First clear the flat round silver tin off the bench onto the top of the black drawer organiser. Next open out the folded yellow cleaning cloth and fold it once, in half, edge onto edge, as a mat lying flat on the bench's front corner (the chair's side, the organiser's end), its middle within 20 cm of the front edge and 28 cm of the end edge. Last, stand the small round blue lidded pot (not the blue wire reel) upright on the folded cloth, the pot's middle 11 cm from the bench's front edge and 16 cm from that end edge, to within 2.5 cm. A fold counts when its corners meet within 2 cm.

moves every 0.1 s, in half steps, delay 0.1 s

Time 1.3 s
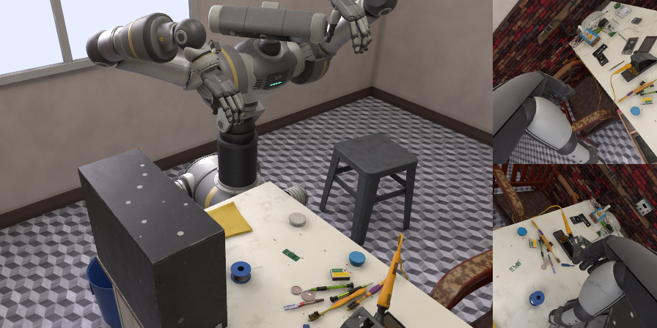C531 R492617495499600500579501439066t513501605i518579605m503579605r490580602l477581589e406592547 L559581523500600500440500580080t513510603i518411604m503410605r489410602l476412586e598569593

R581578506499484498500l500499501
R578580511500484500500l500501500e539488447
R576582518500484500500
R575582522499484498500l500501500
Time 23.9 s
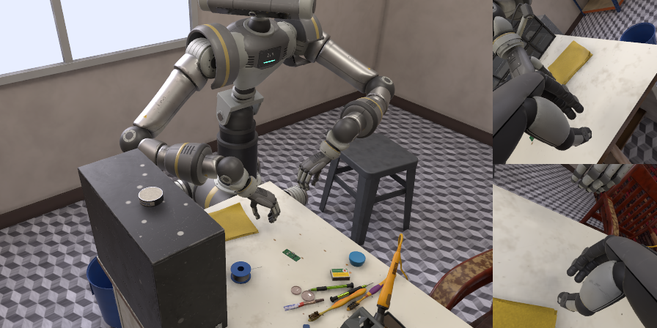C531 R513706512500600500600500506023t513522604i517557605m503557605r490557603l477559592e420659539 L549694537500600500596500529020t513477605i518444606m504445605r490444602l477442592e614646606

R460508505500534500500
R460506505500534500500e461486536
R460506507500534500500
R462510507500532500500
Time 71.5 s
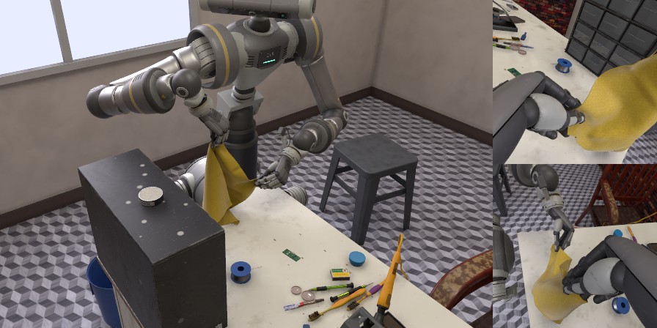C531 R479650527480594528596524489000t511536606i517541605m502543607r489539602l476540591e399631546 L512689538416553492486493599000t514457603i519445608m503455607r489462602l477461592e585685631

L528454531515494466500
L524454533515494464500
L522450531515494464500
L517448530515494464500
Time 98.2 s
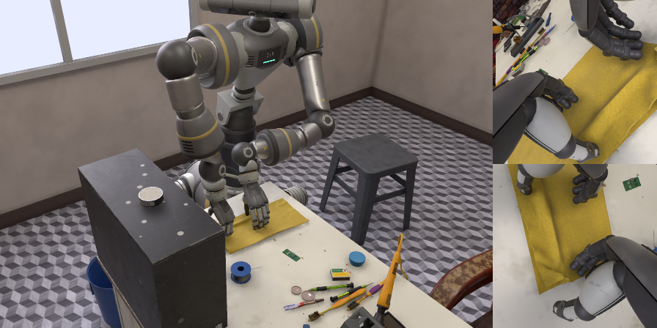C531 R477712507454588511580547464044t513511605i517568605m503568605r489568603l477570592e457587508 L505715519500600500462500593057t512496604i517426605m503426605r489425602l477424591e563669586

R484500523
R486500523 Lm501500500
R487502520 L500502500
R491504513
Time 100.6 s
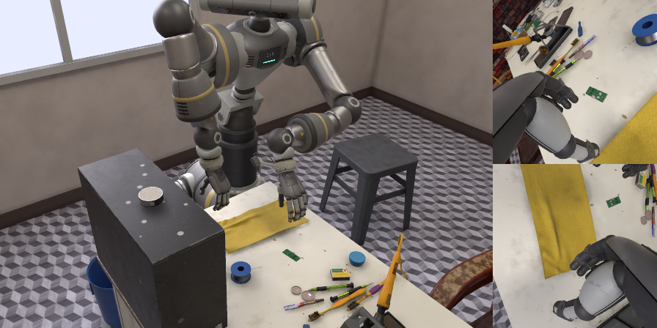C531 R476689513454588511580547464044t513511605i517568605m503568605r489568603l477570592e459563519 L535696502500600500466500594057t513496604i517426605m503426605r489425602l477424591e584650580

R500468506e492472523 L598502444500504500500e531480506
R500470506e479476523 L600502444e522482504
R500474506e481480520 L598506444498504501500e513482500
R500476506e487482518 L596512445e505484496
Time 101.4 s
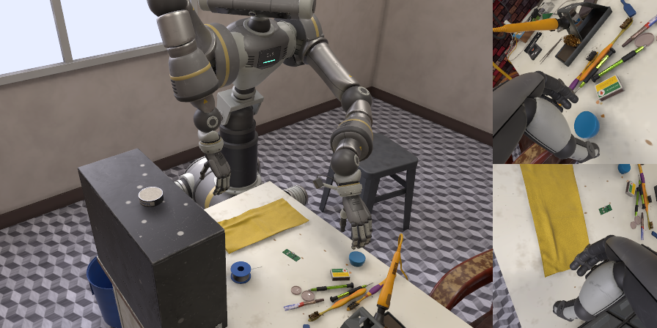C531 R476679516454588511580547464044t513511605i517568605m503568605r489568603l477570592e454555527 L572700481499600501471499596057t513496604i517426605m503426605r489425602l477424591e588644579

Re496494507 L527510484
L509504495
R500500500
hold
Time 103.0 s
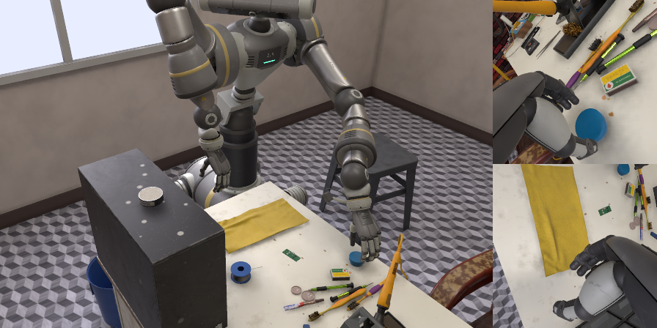C531 R476677516454588511580547464044t513511605i517568605m503568605r489568603l477570592e453554529 L577710478500600500470500596050t513491604i517429605m503427605r489426602l477426592e580646575

L499530498
L501516498
L500506500
hold
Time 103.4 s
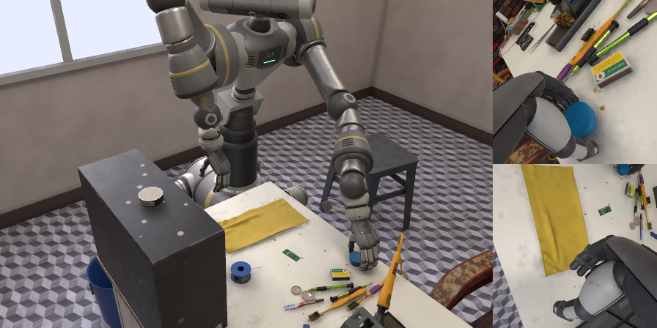C531 R476677516454588511580547464044t513511605i517568605m503568605r489568603l477570592e453554529 L577715477500600500471500596054t513494604i517427605m503427605r489426602l477426592e576647575

hold
Lt501493500i500506500m500506500
Lt502486500i501504501m500504501
Lt502487500i501503501m500504501
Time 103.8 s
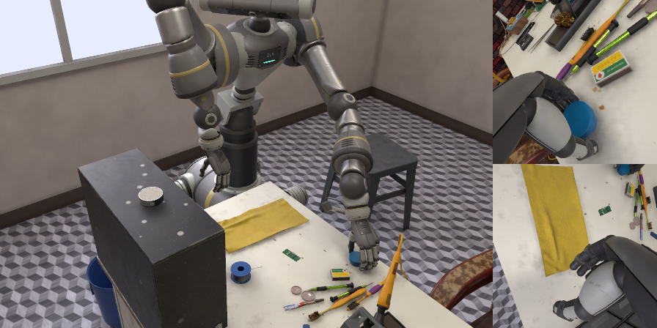C531 R476677516454588511580547464044t513511605i517568605m503568605r489568603l477570592e453554529 L577715477500600500471500596047t513490605i517430605m503430606r489426602l477426592e576647575

Lt501488500i501504501m500504501
Lt501490499m499504501
Lt502486498i501506500
Lt501485498m499504501
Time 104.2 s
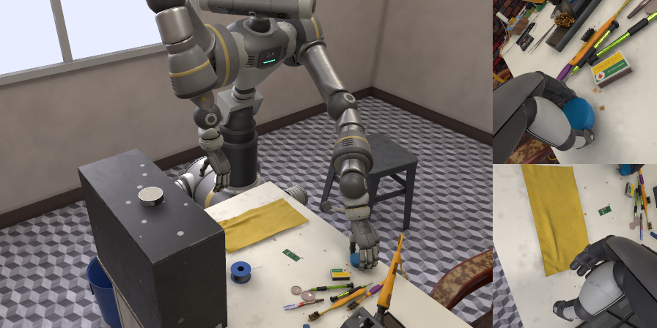C531 R476677516454588511580547464044t513511605i517568605m503568605r489568603l477570592e453554529 L577715477500600500471500596035t515479605i519431606m502433607r489426602l477426592e576647575

Lt501485497m500505500
Li499507500
Lt500489498i499508500m500504500
hold
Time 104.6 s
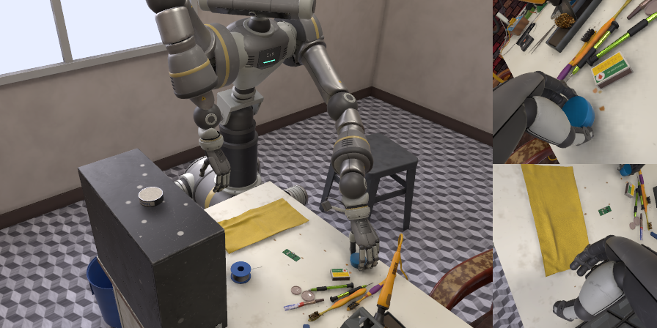C531 R476677516454588511580547464044t513511605i517568605m503568605r489568603l477570592e453554529 L577715477500600500471500596033t515477605i520429606m502433607r489426602l477426592e576647575

hold
hold
L502482501
L501458502
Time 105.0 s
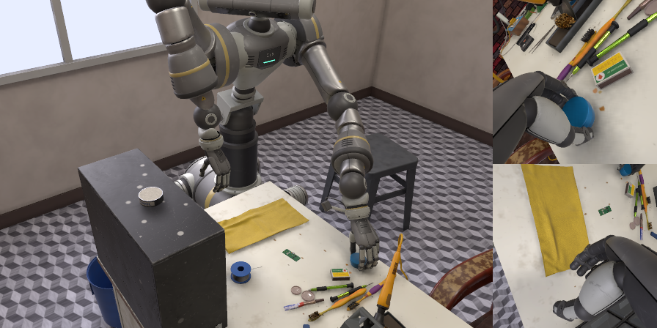C531 R476677516454588512580547464044t513511605i517568605m503568605r489568603l477570592e453554529 L577714478500600500471500596034t514478606i520430607m502433608r489426602l477426592e578647575

L492432507t499499499
L478424519t498502499
L455440540t497504499m500504500e558486527
R500500500 L434464561t498501499e551498531
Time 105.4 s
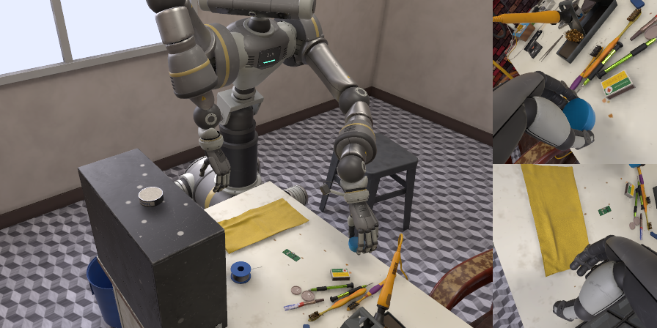C531 R476677516454588511580547464044t513511605i517568605m503568605r489568603l477570592e453554529 L572700482500600500470500596036t512483605i519434607m502436608r489426602l477426592e589643579

L421486573t499495499m500502500e536512531
L415496575t501489499m500502500e522518527
L414502575e512522521
L415502575e505522517
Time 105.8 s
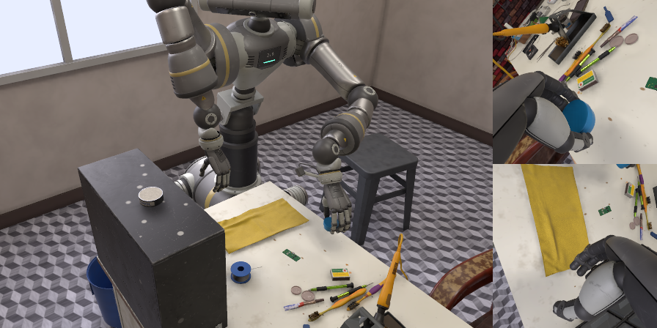C531 R476677516454588511580547464044t513511605i517568605m503568605r489568603l477570592e453554529 L557698496500600500470500595034t511482605i519434607m502436608r489426602l477426592e594646584

L418502576t501492499m500503500e498522513
L418500576i500505500m500504500e492522509
L416502576e485524504
L417506574e478526502
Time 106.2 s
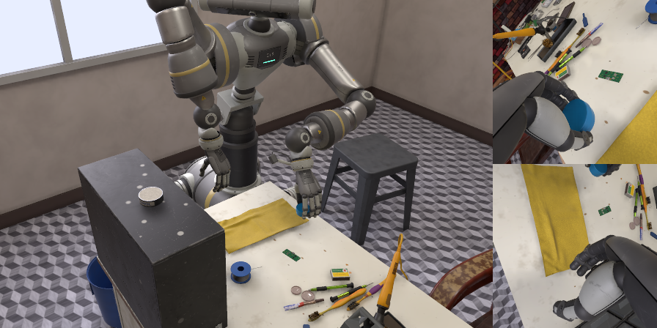C531 R476677516454588511580547464044t513511605i517568605m503568605r489568603l477570592e453554529 L537698514500600500470500596034t512481605i520433607m501436609r489426602l477426592e593652587

L426522567t500493499e474532503
L436540558m500504500e470538505
L457558538e476536509
L478564519
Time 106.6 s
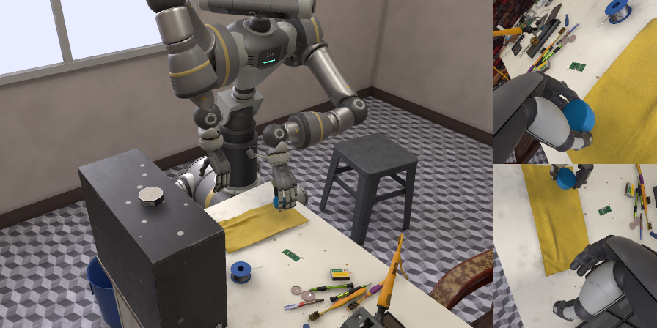C531 R476677516454588511580547464044t513511605i517568605m503568605r489568603l477570592e453554529 L525704526500600500471500596034t511481605i520434607m501436609r489426602l477426592e589657588

L493554506
L499538502
L502520499
hold
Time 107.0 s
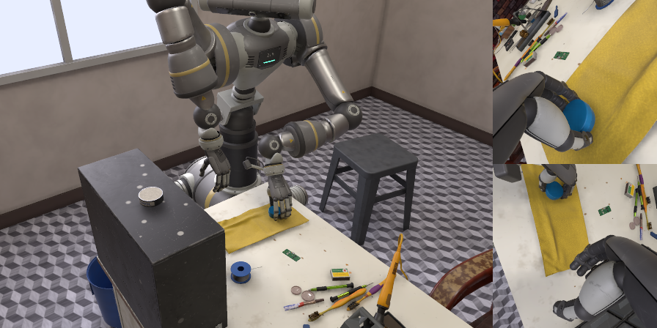C531 R476677516454588511580547464044t513511605i517568605m503568605r489568603l477570592e453554529 L523714527500600500471500596034t511482605i520434607m501437609r489426602l477426592e585663590

hold
Lt501500499i498507498m502504495r500513500l500511500
Lt502504499i497505498m502500495r500509500l500508500
L500502500t502507499i497500498m502495495r500503500l500501499
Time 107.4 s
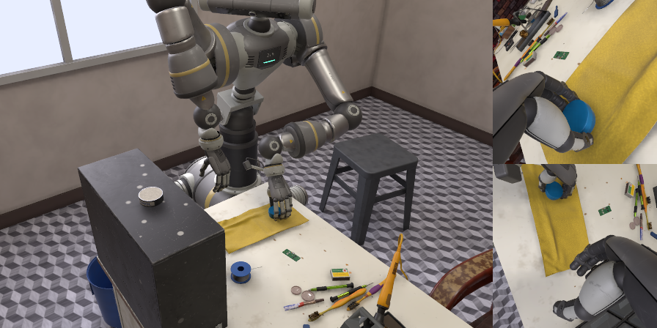C531 R476677516454588511580547464044t513511605i517568605m503568605r489568603l477570592e453554529 L523715527500600500471500596035t512484605i519436606m502438607r489433602l478433593e585663590

Lt502509499i498494499m502490497r500494500l499493499
Lt501510499i499490499m501490499r500492500l500494500
Lt500505500i501493500m500494501
Lt499501500m499498502l500499500
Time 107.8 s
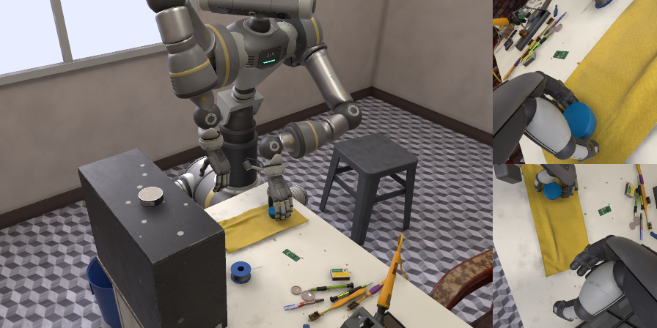C531 R476677516454588511580547464044t513511605i517568605m503568605r489568603l477570592e453554529 L523715527500600500471500596053t514495604i516429604m504428603r489429602l477428592e585663590

Lt499499501i501499501l500498500
L500498500
L500480500
L500458500
L501436504e514472485
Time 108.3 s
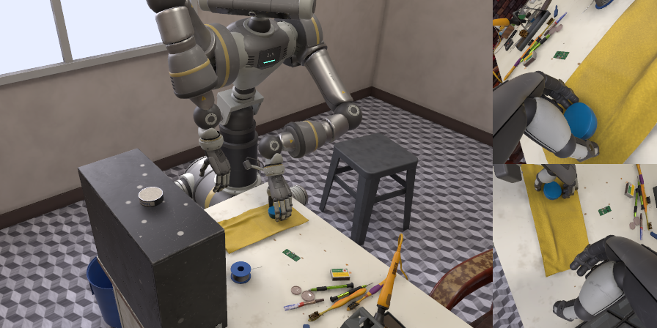C531 R476677516454588511580547464044t513511605i517568605m503568605r489568603l477570592e453554529 L523713527500600500471500596054t513494605i517427605m503427605r489427602l477425592e586663590

L502420508e518466484
L509410522e524466491
L514408542e531468499
L519418553
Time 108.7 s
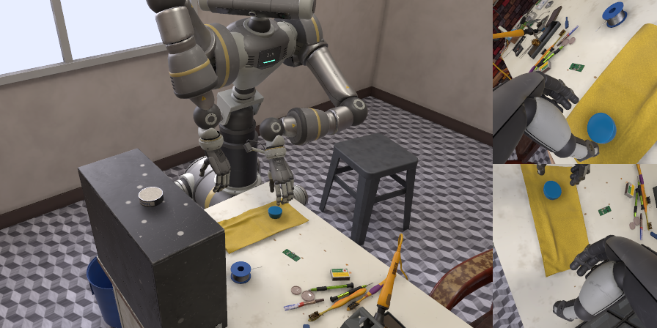C531 R476677516454588511580547464044t513511605i517568605m503568605r489568603l477570592e453554529 L524697530499600500471500596054t513494605i517427605m503427605r489427602l477425592e589656588

L521434558
L518450553
L514462542
L509480524
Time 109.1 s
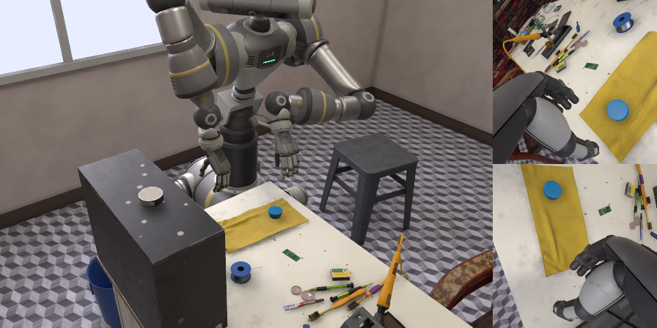C531 R476677516454588511580547464044t513511605i517568605m503568605r489568603l477570592e453554529 L529681542499600500471500596054t513494605i517427605m503427605r489427602l477425592e597652590

hold
L500500500
hold
hold
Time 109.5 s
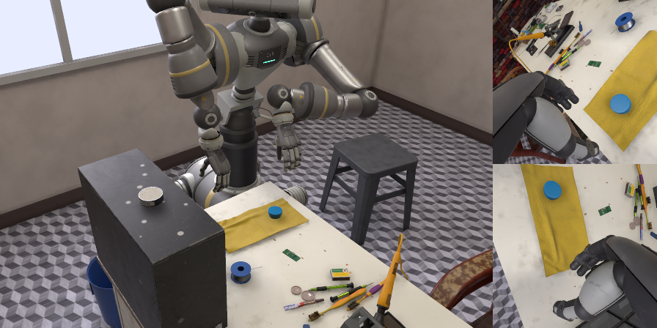C531 R476677516454588511580547464044t513511605i517568605m503568605r489568603l477570592e453554529 L529679544500600500471500596054t513494605i517427605m503427605r489427602l477425592e597652591

hold
hold
hold
hold
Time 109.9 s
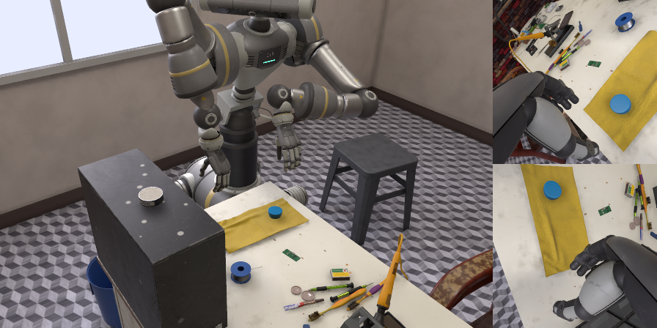C531 R476677516454588511580547464044t513511605i517568605m503568605r489568603l477570592e453554529 L529679544500600500471500596054t513494605i517427605m503427605r489427602l477425592e597652591

hold
hold
hold
hold
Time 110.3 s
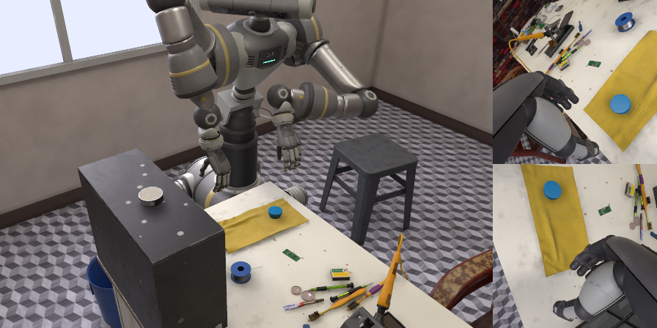C531 R476677516454588511580547464044t513511605i517568605m503568605r489568603l477570592e453554529 L529679544500600500471500596054t513494605i517427605m503427605r489427602l477425592e597652591

done
